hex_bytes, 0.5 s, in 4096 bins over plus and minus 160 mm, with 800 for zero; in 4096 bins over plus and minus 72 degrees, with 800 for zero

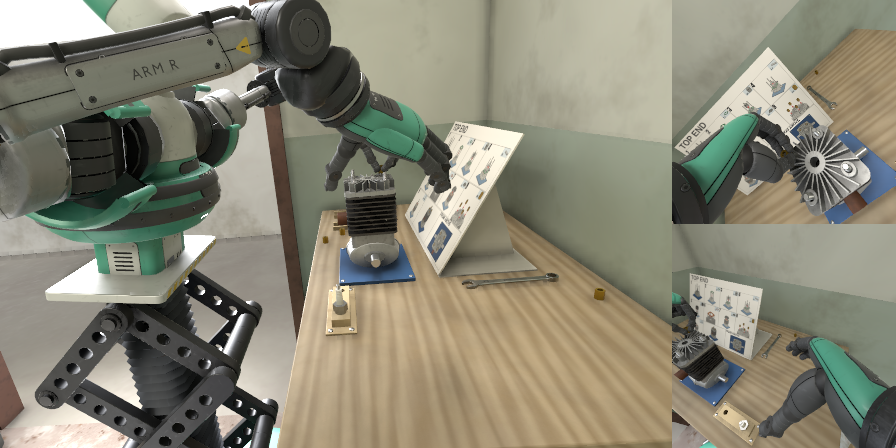R 49 96 474, -7 82 57, 99 -1 14, 96, tips 15 -17 120, 21 111 121, 4 111 122, -13 112 119, -28 109 99. L 82 137 805, -1 100 1, -99 -1 16, 1, tips 20 -40 122, 23 -55 123, 5 -57 124, -10 -40 62, -21 -40 56. Base. Camera 347, -3 30 95, 100 9 0

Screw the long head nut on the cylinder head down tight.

8008008008008008000008008008008008008008008008008008008008008008008007F97F47FC7F8DECFFF7DA8508238017D180A7FE7E18178027F47DE7F17ED7E7800800800
